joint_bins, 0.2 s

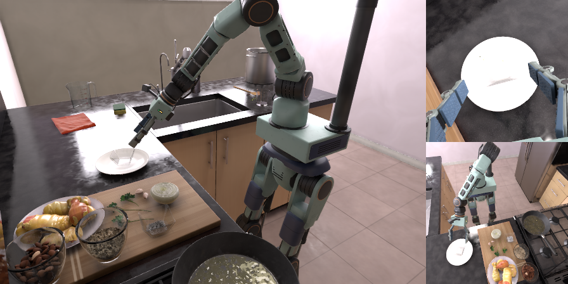R joints -22 41 -57 125 122 30 76, 549 -249 119, 60 -29 -75, -43 -90 1, 104. Torso joints 441. Camera 780 692 562, -46 -77 -45, -86 51 1

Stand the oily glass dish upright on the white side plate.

125 124 124 130 123 127 131 192 128
